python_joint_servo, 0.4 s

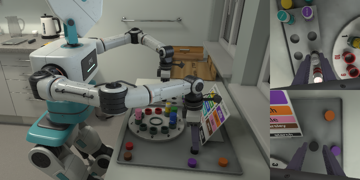R joints 94 24 -97 61 -90 81 -132, 631 -189 59, 15 -2 -99, -17 -99 0, 46. L joints 101 39 -103 93 -82 84 -127, 493 193 65, 0 0 -100, 0 -100 0, 27. Torso joints 256. Base. Camera 490 -912 642, -13 89 -44, 99 14 -1
right.servo_j([1.641, 0.416, -1.697, 1.068, -1.577, 1.408, -2.312])
right.gripper.move(0.046)
left.servo_j([1.762, 0.677, -1.798, 1.631, -1.424, 1.460, -2.211])
left.gripper.move(0.027)
torso.move(0.256)
base.move(0.000, 0.000, 0.000)

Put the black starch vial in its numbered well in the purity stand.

right.servo_j([1.642, 0.416, -1.697, 1.068, -1.576, 1.409, -2.312])
left.servo_j([1.808, 0.660, -1.805, 1.628, -1.385, 1.479, -2.202])
left.gripper.move(0.021)
